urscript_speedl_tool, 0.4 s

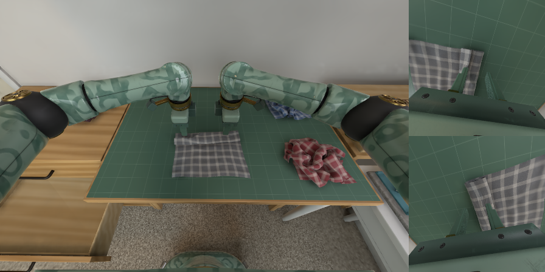R 78 421 378, -1 100 9, -1 9 -100, 40. L -73 422 375, 0 100 9, 1 -9 100, 40. Base. Head 0 52. Camera 1281, 0 78 62, 100 0 0

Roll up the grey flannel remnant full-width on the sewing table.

speedl(in_tool([0.000, -0.001, 0.045, -0.21, 0.00, 0.00]), a=5) # right
rq_move(162) # right
speedl(in_tool([-0.009, -0.009, 0.044, 0.20, 0.00, 0.00]), a=5) # left
rq_move(162) # left
set_base([0.000, 0.000, 0.000])
set_head([0.00, 0.00])
